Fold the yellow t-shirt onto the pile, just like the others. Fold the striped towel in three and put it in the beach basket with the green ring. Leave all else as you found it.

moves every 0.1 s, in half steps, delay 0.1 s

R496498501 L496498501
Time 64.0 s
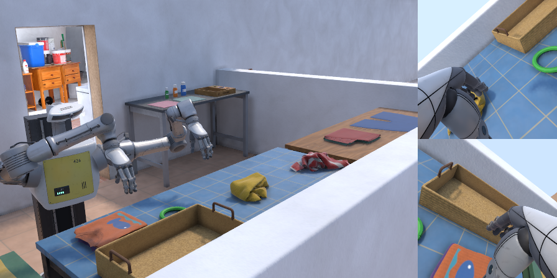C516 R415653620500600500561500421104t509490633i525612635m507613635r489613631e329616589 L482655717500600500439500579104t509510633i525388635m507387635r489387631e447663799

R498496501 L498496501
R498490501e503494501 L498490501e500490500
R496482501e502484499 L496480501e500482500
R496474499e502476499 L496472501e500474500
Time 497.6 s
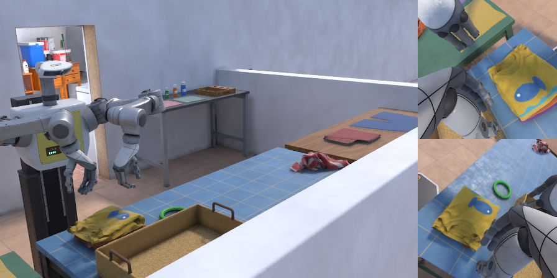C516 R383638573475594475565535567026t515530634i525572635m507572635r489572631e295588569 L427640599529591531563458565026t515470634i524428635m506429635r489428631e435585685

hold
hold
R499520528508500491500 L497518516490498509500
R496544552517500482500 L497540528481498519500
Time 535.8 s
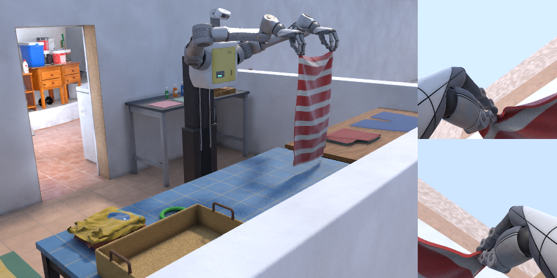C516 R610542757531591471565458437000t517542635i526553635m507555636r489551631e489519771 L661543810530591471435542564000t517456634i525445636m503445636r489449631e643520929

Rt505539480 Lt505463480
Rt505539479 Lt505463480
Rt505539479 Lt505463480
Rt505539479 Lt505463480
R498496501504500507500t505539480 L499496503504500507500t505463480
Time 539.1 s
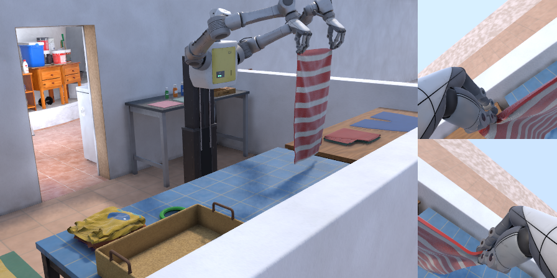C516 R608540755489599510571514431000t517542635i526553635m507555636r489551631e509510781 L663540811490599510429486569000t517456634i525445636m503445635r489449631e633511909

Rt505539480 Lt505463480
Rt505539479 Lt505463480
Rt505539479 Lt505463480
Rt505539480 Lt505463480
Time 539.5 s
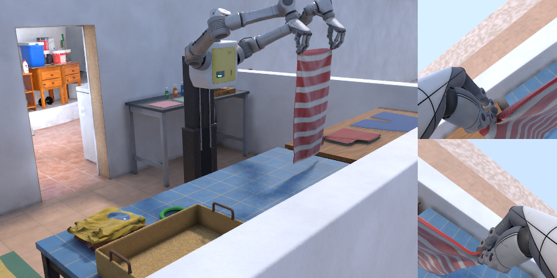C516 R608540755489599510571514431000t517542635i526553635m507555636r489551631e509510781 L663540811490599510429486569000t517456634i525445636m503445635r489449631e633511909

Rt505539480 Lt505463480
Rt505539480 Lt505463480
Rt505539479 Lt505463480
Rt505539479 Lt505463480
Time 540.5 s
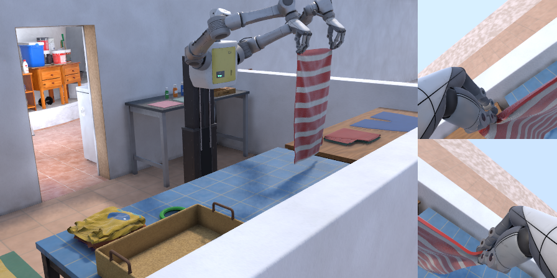C516 R608540755489599510571514431000t517542635i526553635m507555636r489551631e509510781 L663540811490599510429486569000t517456634i525445636m503445635r489449631e633511909

Rt505539480 Lt505463480 B500494500
Rt505539480 Lt505463480 B500487500
Rt505539479 Lt505463480 B500479500
Rt505539479 Lt505463480 B499471500
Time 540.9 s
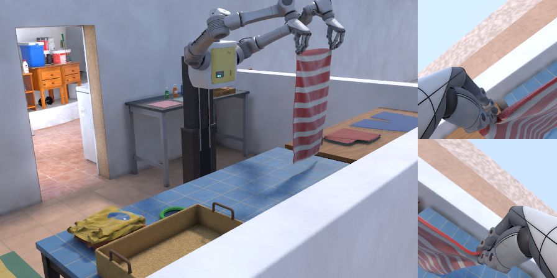C516 R607540753489599510571514431000t517542635i526553635m507555636r489551631e507510779 L661540810489599509429486569000t517456634i525445636m503445635r489449631e631511908

Rt505539480 Lt505463480 B499464499
Rt505539480 Lt505463480 B499458499
Rt505539480 Lt505463480 B499453499
Rt505539479 L499498503t505463480 B499448499
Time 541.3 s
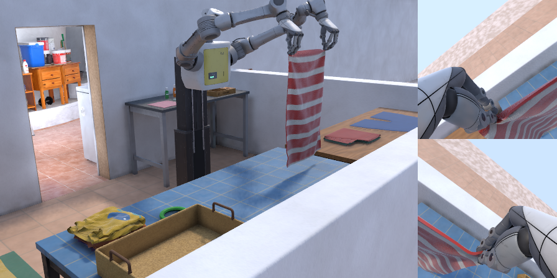C516 R594540741489599510571514431000t517542635i526553635m507555636r489551631e496510768 L649540797490599510429486569000t517456634i525445636m503445635r489449631e621511897

Rt505539479 Lt505463480 B500443499
Rt505539480 Lt505463480 B499438500
Rt505539480 Lt505463480 B499435500
Rt505539480 Lt505463480 B499433499
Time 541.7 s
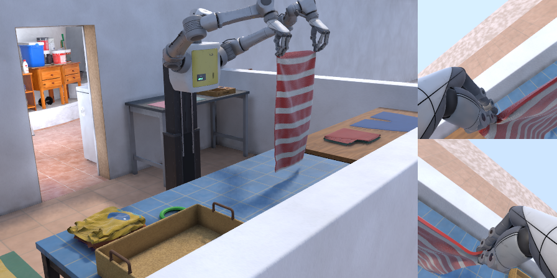C516 R579540726489599510571514431000t517542635i526553635m507555636r489551631e480510751 L634540782490599509429486569000t517456634i525445636m503445635r489449631e604511879

Rt505539479 Lt505463480 B499432498
Rt505539479 Lt505463480 B498430499
Rt505539480 Lt505463480 B499430499
Rt505539480 Lt505463480 B499431499
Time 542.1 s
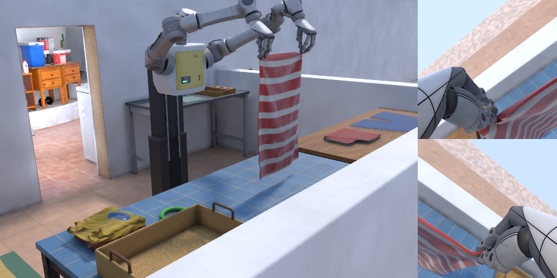C516 R554540701490599510571514431000t517542635i526553635m507555636r489551631e458510730 L610540757490599510429486569000t517456634i525445636m503445635r489449631e583511858

Rt505539480 Lt505463480 B499432499
Rt505539479 Lt505463480 B499434499
Rt505539479 Lt505463480 B499437499
Rt505539480 Lt505463480 B499441499
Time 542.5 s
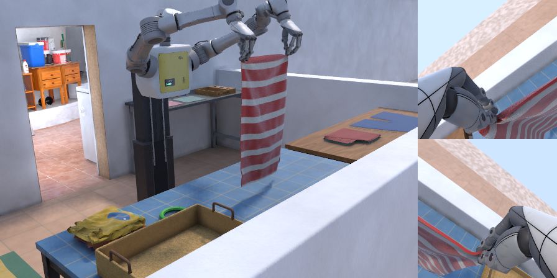C516 R536540683490599510570514430000t517542635i526553635m507555636r489551631e437510710 L591540738490599510430486570000t517456634i525445636m503445635r489449631e562511837

Rt505539480 Lt505463480 B499446499
Rt505539480 Lt505463480 B499451499
Rt505539479 Lt505463480 B499456500
Rt505539479 Lt505463480 B500462500
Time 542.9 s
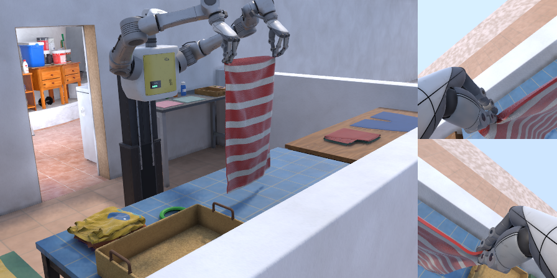C516 R516540663490599510570514430000t517542635i526553635m507555636r489551631e420510693 L572540719490599510430486570000t517456634i525445636m503445635r489449631e545511820

Rt505539480 Lt505463480 B500469499
Rt505539480 Lt505463480 B499476499
Rt505539480 Lt505463480 B499483500
R501496508t505539479 Lt505463480 B500490500
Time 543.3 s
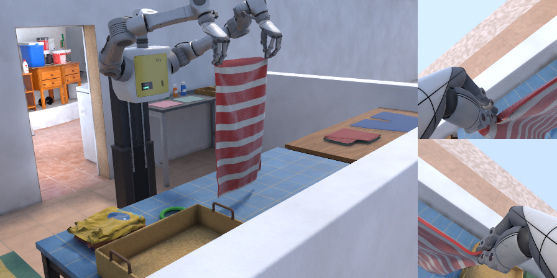C516 R507540654490599510570514430000t517542635i526553635m507555636r489551631e410510683 L563540710490599510430486570000t517456634i525445636m503445635r489449631e536511810

Rt505539479 Lt505463480
Rt505539480 Lt505463480
Rt505539480 Lt505463480
Rt505539480 Lt505463480
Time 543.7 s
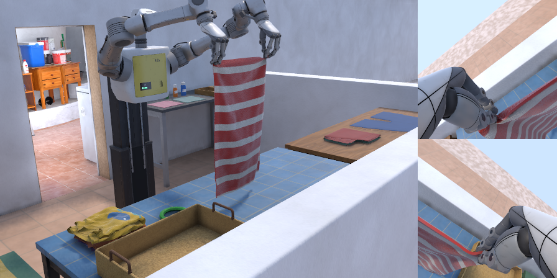C516 R507540654490599510570514430000t517542635i526553635m507555636r489551631e408510681 L562540710490599510430486570000t517456634i525445636m503445635r489449631e534511808

Rt505539479 Lt505463480
Rt505539479 Lt505463480
Rt505539480 Lt505463480
Rt505539480 Lt505463480
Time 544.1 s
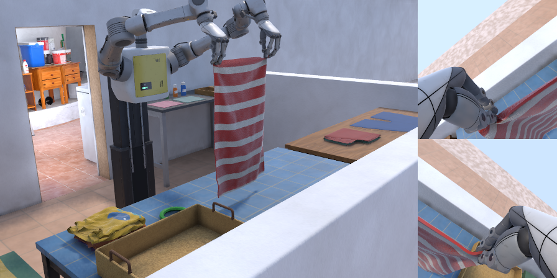C516 R507540654490599510570514430000t517542635i526553635m507555636r489551631e408510681 L562540709490599510430486570000t517456634i525445636m503445635r489449631e534511808

Rt505539480 Lt505463480
Rt505539479 Lt505463480
R497498503t505539479 L497498503t505463480
R496498501t505539480 L497498503t505463480
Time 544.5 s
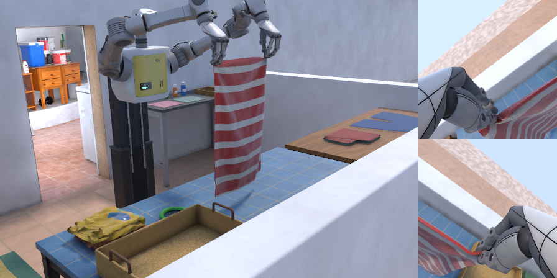C516 R507540654490599510570514430000t517542635i526553635m507555636r489551631e408510681 L562540709490599510430486570000t517456634i525445636m503445635r489449631e534511808

R506498494497500497500t505539480 L507498496497500497500t505463480
R520500485494500494500t505539480 L521500487494500494500t505463480
R527502479491500492500t505539479 L527502481493500492500t505463480
R529504478491500492500t505539479 L531504479493500492500t505463480
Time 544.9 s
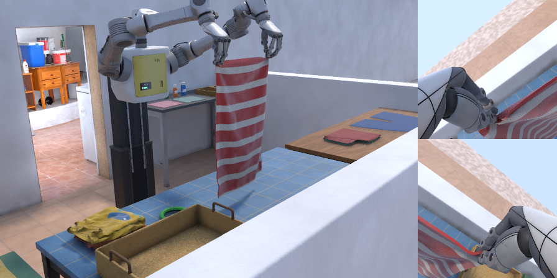C516 R510540652493599507570510430000t517542635i526553635m507555636r489551631e410511682 L565540707493599507430490570000t517456634i525445636m503445635r489449631e534512807

R529502478491498490500t505539480 L529502480491498490500t505463480
R529500478491498490500t505539480 L527502481491498490500t505463480
R527500481491500490500t505539480 L528502483491500490500t505463480
R527502479491500490500t505539479 L528502483491500490500t505463480
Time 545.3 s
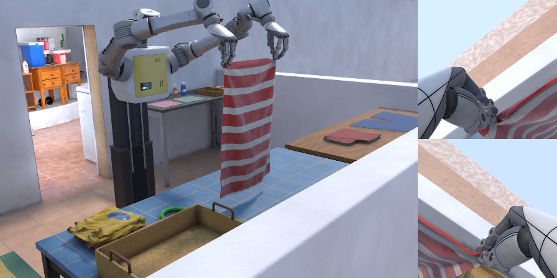C516 R517541646498600501571502430000t517542635i526553635m507555636r489551631e414513682 L572541702499600501429498570000t517456634i525445636m503445635r489449631e533514804

R527502479491500490500t505539480 L530500482491500490500t505463480
R529502478491500490500t505539480 L529502480491500490500t505463480
R529502478491500490500t505539480 L529502480492498490500t505463480
R527500479491500490500t505539480 L529504480492498490500t505463480
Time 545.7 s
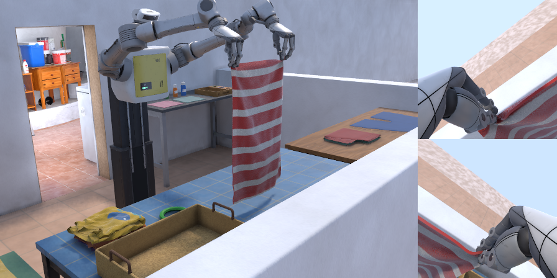C516 R524541641505600495571493430000t517542635i526553635m507555636r489551631e418516684 L579541696505600495429507570000t517456634i525445636m503445635r489449631e533517801

R527500479491498490500t505539480e535514516 L527502481491500490500t505463480e488514470
R527502479491498490500t505539480e535514518 L527502481491500490500t505463480e488514470
R527500479491500490500t505539480 L528498483491498490500t505463480
R527500481491500490500t505539480 L526502483491498490500t505463480
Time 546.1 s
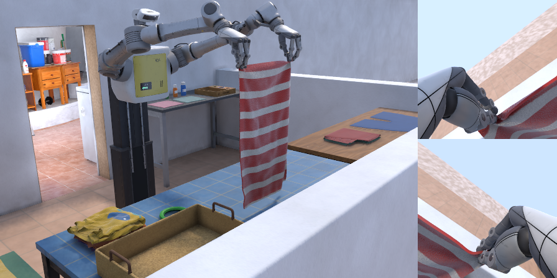C516 R531542635511599489571485431000t517542635i526553635m507555636r489551631e423518686 L586542691511599489429516569000t517456634i525445636m503445636r489449631e532519797

R517502486492500494500t505539480 L518502490494500494500t505463480
Rt505539480 Lt505463480
Rt505539480 Lt505463480
R493496504499500498500t505539480 Lt505463480
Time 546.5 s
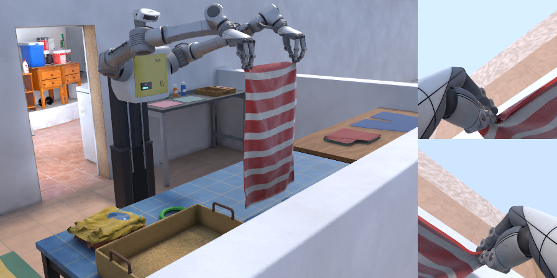C516 R535543632514598486570480432000t517542635i526553635m507555636r489551631e428520688 L590543688514598486430520568000t517456634i525445636m503445636r489449631e531521794

Rt505539480 Lt505463480
Rt505539480 L497498503t505463480
Rt505539480 Lt505463480
Rt505539480 Lt505463480
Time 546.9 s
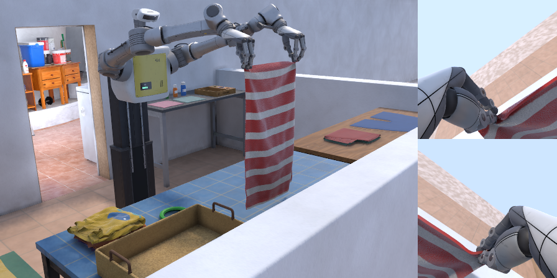C516 R535542632515598486570479432000t517542635i526553635m507555636r489551631e427520688 L589542688515598486430521568000t517456634i525445636m503445636r489449631e531521794

Rt505539480 Lt505463480
Rt505539480 Lt505463480
Rt505539480 Lt505463480
Rt505539480 Lt505463480
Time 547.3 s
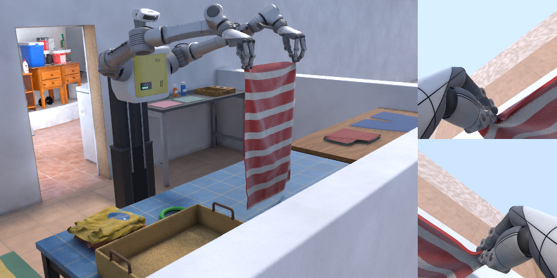C516 R535543632515598486570479432000t517542635i526553635m507555636r489551631e427520688 L590543688515598486430521568000t517456634i525445636m503445636r489449631e531521794

Rt505539480 Lt505463480
Rt505539480 Lt505463480
Rt505539480 Lt505463480
Rt505539480 Lt505463480
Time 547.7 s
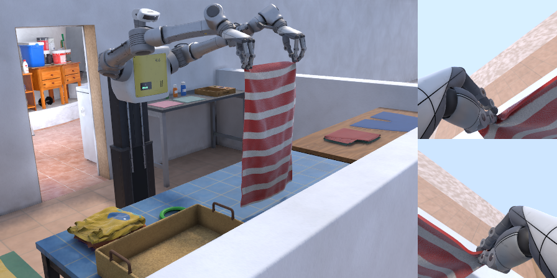C516 R535542632515598486570479432000t517542635i526553635m507555636r489551631e427520688 L590542688515598486430521568000t517456634i525445636m503445636r489449631e531521794

Rt505539480 Lt505463480
Rt505539480 Lt505463480
Rt505539480 Lt505463480
Rt505539480 Lt505463480
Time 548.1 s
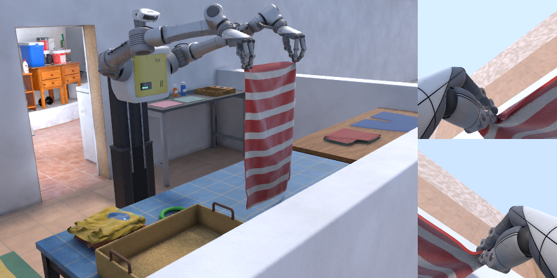C516 R535542632515598486570479432000t517542635i526553635m507555636r489551631e427520688 L590542688515598486430521568000t517456634i525445636m503445636r489449631e531521794

Rt505539480 Lt505463480
Rt505539480 Lt505463480
Rt505539480 Lt505463480
Rt505539480 Lt505463480
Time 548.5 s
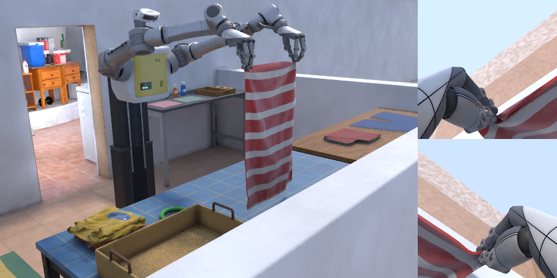C516 R535542632515598486570479432000t517542635i526553635m507555636r489551631e427520688 L590543688515598486430521568000t517456634i525445636m503445636r489449631e531521794

Rt505539480 Lt505463480
Rt505539480 Lt505463480
Rt505539480 Lt505463480
Rt505539480 Lt505463480
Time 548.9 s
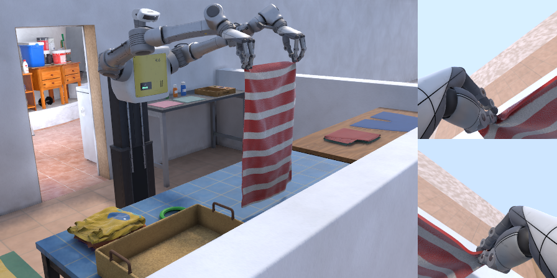C516 R535542632515598486570479432000t517542635i526553635m507555636r489551631e427520688 L590542688515598486430521568000t517456634i525445636m503445636r489449631e531521794

Rt505539480 Lt505463480
Rt505539480 Lt505463480
Rt505539480 Lt505463480
Rt505539480 Lt505463480
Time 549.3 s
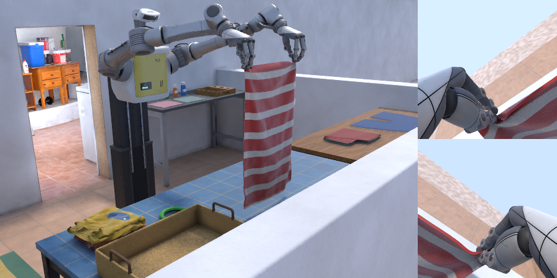C516 R535542632515598486570479432000t517542635i526553635m507555636r489551631e427520688 L590542688515598486430521568000t517456634i525445636m503445636r489449631e531521794

Rt505539480 Lt505463480
Rt505539480 Lt505463480
Rt505539480 Lt505463480
Rt505539480 Lt505463480
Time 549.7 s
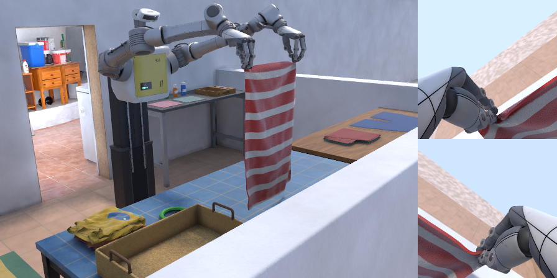C516 R535542632515598486570479432000t517542635i526553635m507555636r489551631e427520688 L590542688515598486430521568000t517456634i525445636m503445636r489449631e531521794

Rt505539480 Lt505463480
Rt505539480 Lt505463480
Rt505539480 Lt505463480
R493504504t505539480 L494502506t505463480
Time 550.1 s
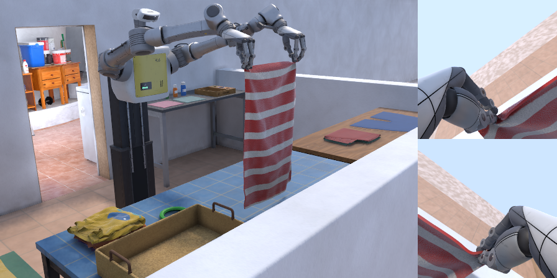C516 R535542632515598486570479432000t517542635i526553635m507555636r489551631e427520688 L590542688515598486430521568000t517456634i525445636m503445636r489449631e531521794

R489518506t505539480 L490518509t505463480
R486532509t505539480 L489532510t505463480
R487538511t505539480 L489538510t505463480
R486540509499500498500t505539480 L489538510t505463480
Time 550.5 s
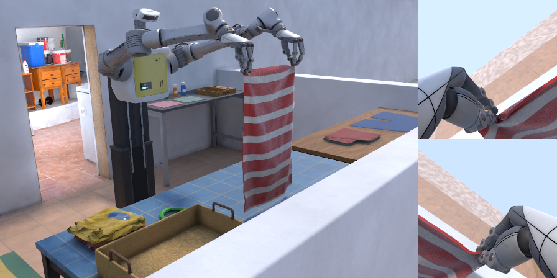C516 R534547633515598485570479432000t517542635i526553635m507555636r489551631e424522685 L588547689515598486430521568000t517456634i525445636m503445636r489449631e533523797

R486538509t505539480 L489538512t505463480
R485536511t505539480 L488536514t505463480
R477532520t505539480e481512485 L480532521t505463480e514512523
R469528527t505539480e471508482 L472528530t505463480
